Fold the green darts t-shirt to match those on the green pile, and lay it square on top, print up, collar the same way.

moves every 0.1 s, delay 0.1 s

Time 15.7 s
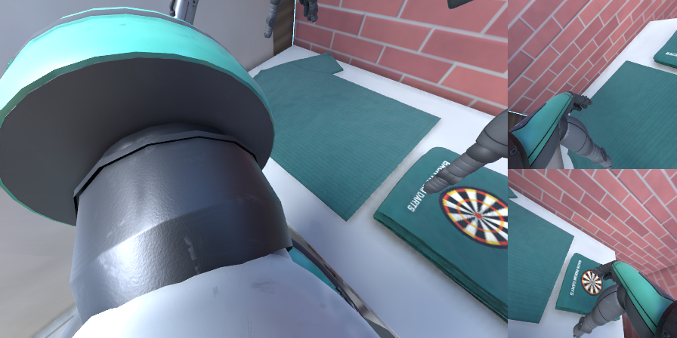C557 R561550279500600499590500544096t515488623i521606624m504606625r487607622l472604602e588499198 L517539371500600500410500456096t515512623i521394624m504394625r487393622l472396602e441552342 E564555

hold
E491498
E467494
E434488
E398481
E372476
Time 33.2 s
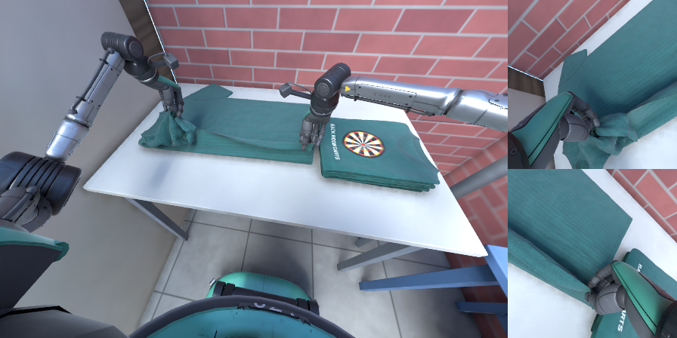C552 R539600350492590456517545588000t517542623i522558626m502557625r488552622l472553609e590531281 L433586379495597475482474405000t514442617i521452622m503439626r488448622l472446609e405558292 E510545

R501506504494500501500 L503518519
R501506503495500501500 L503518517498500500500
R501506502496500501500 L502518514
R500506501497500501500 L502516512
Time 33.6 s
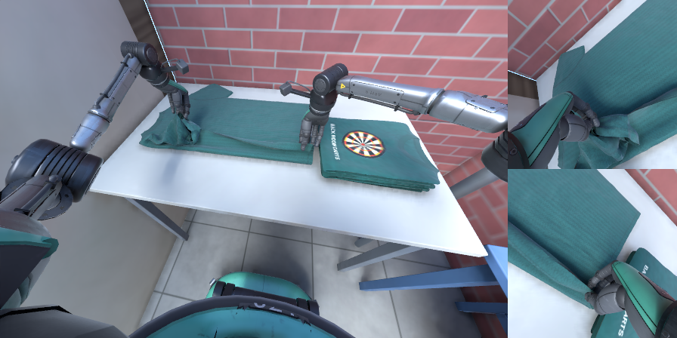C552 R539602351491586450516551584000t517542623i522557625m502557625r488552622l472553609e586533283 L434593386495596471481471406000t514442616i521452622m503439626r488448622l472446609e413557297 E510545

R500506501497500501500 L502516510500499501500
R500505501 L502515508
R501505501498500500500 L501515507499500501500
R500505500498500500500 L501514506
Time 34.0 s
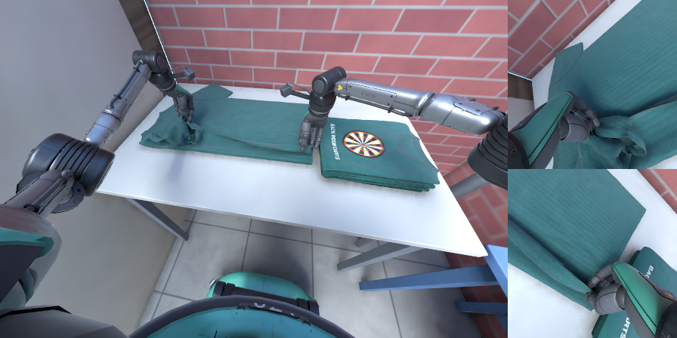C552 R539605352490584447516554583000t517542623i522557625m502557625r488552622l472553609e584535284 L434600389494595470482470406000t514442616i521452622m504439626r488448622l472446609e417557299 E510545

R500505499498500500500 L501512505
R500505499498500500500 L501511504500500500500
R500505499498500501500 L500511503
R500504499 L501510503
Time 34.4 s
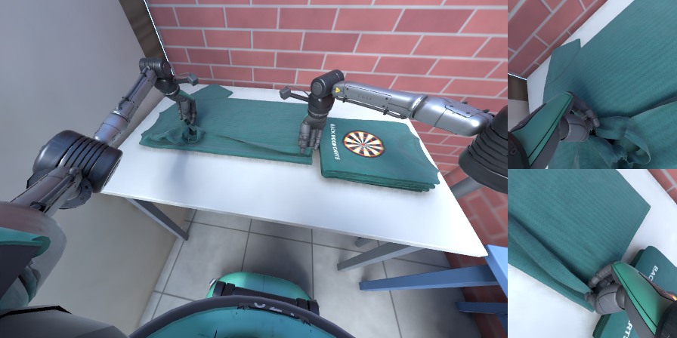C552 R539607351489582444515557581000t517542623i522557625m502557625r488552622l472553609e582536285 L435605391494595470482469407000t514442616i521452622m504439626r488448622l472446609e420556301 E510545

R500503500499500500500 L501509503
L500505502
R500501500499500500500
R500500499
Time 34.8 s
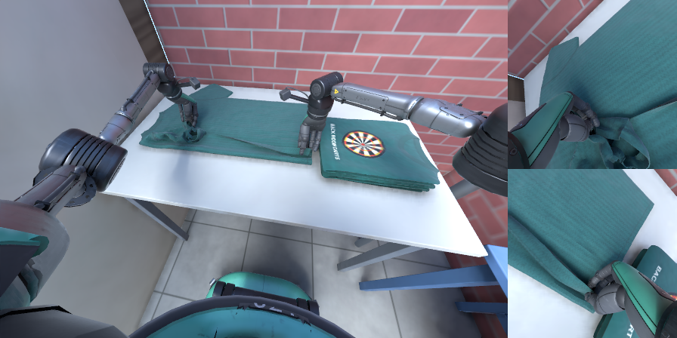C552 R539608351489582443515558580000t517542623i522557625m502557625r488552622l472553609e582537285 L435607392494595470482469407000t514442616i521452622m504439626r488448622l472446609e422556301 E510545

L500500499499500500500
hold
hold
hold
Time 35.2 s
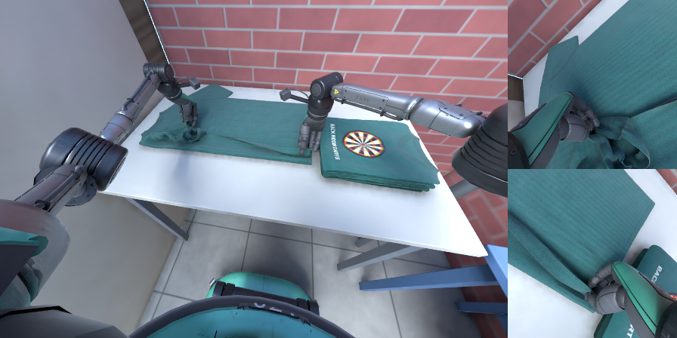C552 R539608351489582443515558580000t517542623i522557625m502557625r488552622l472553609e582537285 L435607392494595469482468407000t514442616i521452622m504439626r488448622l472446609e422556302 E510545

Rt504535479i498478489m502490495r500501500l500502500 Lt505483489i498511495m501514494r500499500l500499500
Rt501516492i498492496m502500498r499509501l499508501 Lt503502500i499498500m501504497r499491501l499492501
Rt499489501i500509500m501512501r500515500l499517501 Lt501528507i499482503m501492498r500485500l499485501
Rt499477502i502516500m500516501r500518500l500519500 Lt500536508i499475504m500486499r500483500l500484500
Rt498473502i501517501m500516501r501511499l501511500 Lt501544509m501486500r501489499l501486499
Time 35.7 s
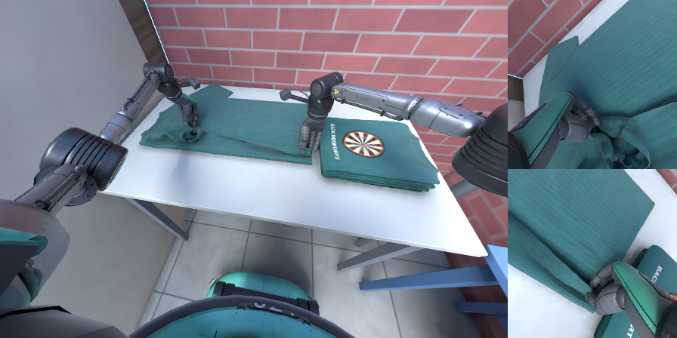C552 R539608351489582443515558580009t516539623i520562625m504564625r487563622l471565610e582537285 L435607392494595469482468407000t513447617i522448622m504435625r487437622l471435610e422556302 E510545

Rt499484501i501510500m500508500r500509499l501508499 Lt502527504i499485502r500491500
Rt500495500i500502500 Lt500509500m500498500r500495500l501495499
Lt500499500m500501500
Rt500501500 Ll500499500
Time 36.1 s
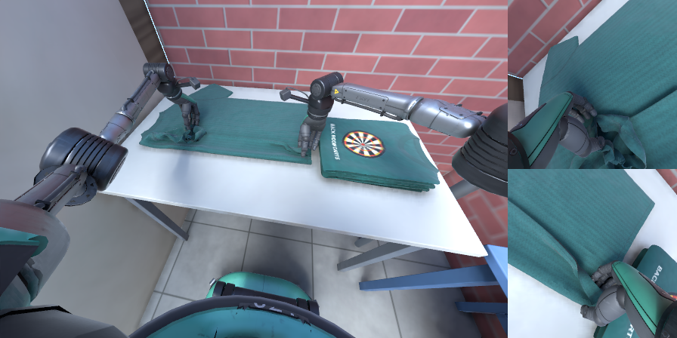C552 R539608351489582443515558580042t515518624i521574625m504575625r487575621l472576609e582537285 L435607392494595469482468407042t515482624i521426626m504425625r487426622l473424609e422556302 E510545

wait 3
L500499500
R500499501501500500500 L500499501501500500500
R500498501502500500500 L501499501502500500500
R500497502502500499500 L501499501503500500500
R500497502502500499500 L501499501503500499500
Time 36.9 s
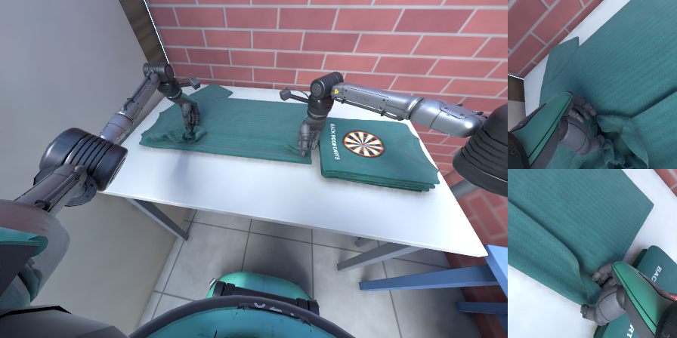C552 R539607352489582444515557581041t515519624i521574625m504575625r487575621l472577609e582536285 L435607392494595470482470406040t515481625i521426626m504426625r487425622l472423609e421557301 E510545

R500497502502500500500 L500499502503500499500
R500498503503500500500 L500498502503500499500
R500498504503500500500 L501498503504500500500
R501498504503500499500 L501499503504499500500
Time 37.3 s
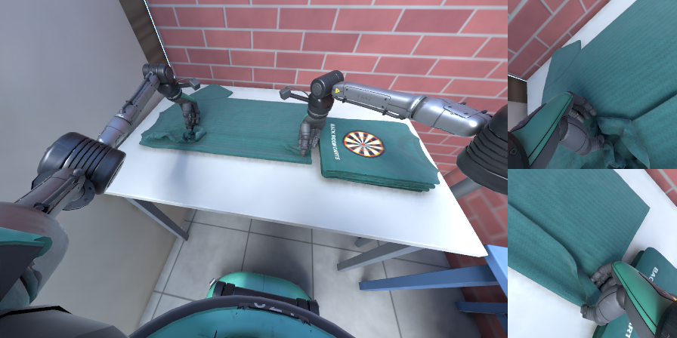C552 R539607353490584447516554583041t515519624i521574625m504575625r487575621l472577609e582536285 L435607393495597474482474405040t515481625i521426626m504426625r487425622l472423609e420558300 E510545

R501498504503500499500 L501499503504499499500
R501498505504500499500 L501498504504500499500
R501498506506500499500 L501498505505500499500
R502499507507500499500 L501499506506500499500
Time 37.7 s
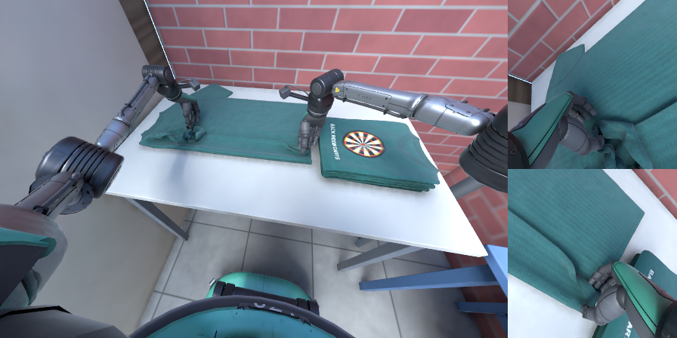C552 R540606356491588452516548586041t515519624i521574625m504575625r487575621l472577609e583535285 L436606396496598481482481404040t515481625i521426626m504426625r487425622l472423609e419559299 E510545

R502500508508500499500 L501498506507500499500
R501499509508500499500 L502497507507500499500
R501498509508500498500 L501497507507500499500
R502497509508500498500 L501496508507500498500
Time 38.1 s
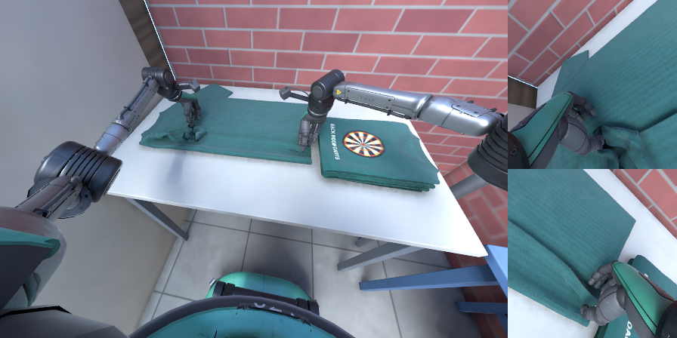C552 R540606359492592461517540590041t515519624i521574625m504575625r487575621l472577609e585534284 L437606399498599489482489402040t515481625i521426626m504426625r487425622l472423609e418561297 E510545

R502496510508500499500 L501495507507500499500
R502495511508500499500 L501494507506500499500
R502494511508500498500 L502493506506500499500
R502492510508500498500 L501493505506500499500
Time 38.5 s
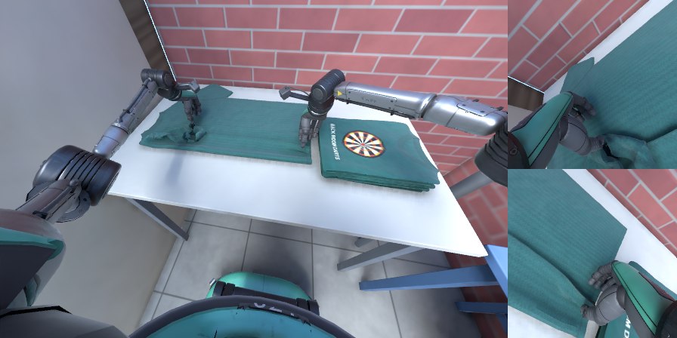C552 R541605364494596471518529594041t515519624i521574625m504575625r487575621l472577609e586533284 L437604402499600498482498402040t515481625i521426626m504426625r487425622l472423609e417562296 E510545

R502491509508500499500 L501492505506500499500
R502491509508500499500 L501492504506500499500
R502491509507500499500 L501491504506500499500
R502491509506500499500 L500492503505500499500
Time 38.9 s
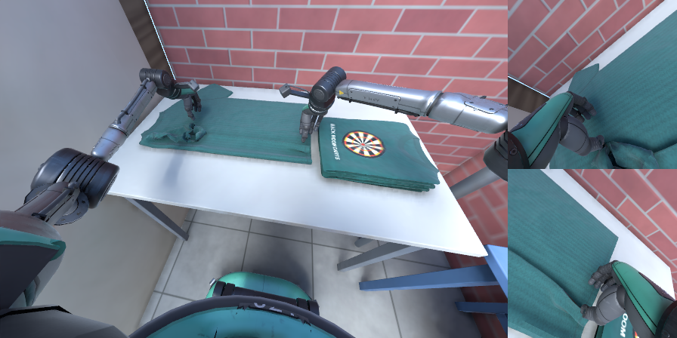C552 R542601368496598482518519597041t515519624i521574625m504575625r487575621l472577609e587532283 L438601404501600506482506402040t515481625i521426626m504426625r487425622l472423609e415563295 E510545

R502491508506501499500 L500492503504500499500
R502491507505501499500 L500493503504500499500
R501492506504500499500 L501493503504500499500
R501494505503500499500 L501494502
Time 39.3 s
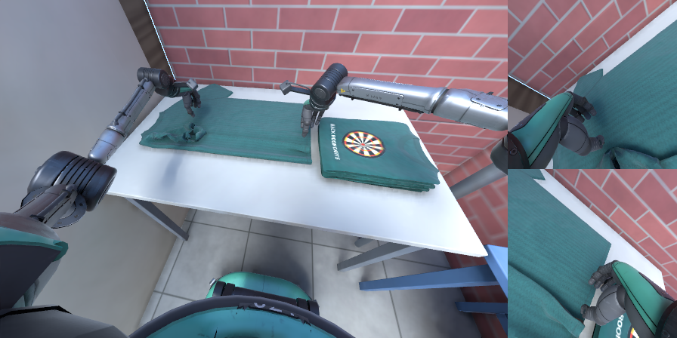C552 R543598371498599489519511598041t515519624i521574625m504575625r487575621l472577609e588530283 L438598406502599513482513402040t515481625i521426626m504426625r487425622l472423609e414564294 E510545

R500497502
R500499500501500500500
hold
hold
